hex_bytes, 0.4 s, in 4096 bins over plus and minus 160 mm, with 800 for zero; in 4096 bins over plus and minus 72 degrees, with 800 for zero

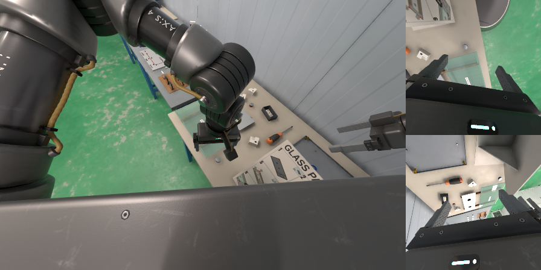R 429 376 202, -45 87 22, -71 -19 -68, 110. L 41 430 198, 0 100 0, -100 0 -6, 110. Base. Camera 1504, 0 87 50, 100 0 0

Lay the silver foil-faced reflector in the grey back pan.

65488C9F8745750557000800800800800800800000800800800
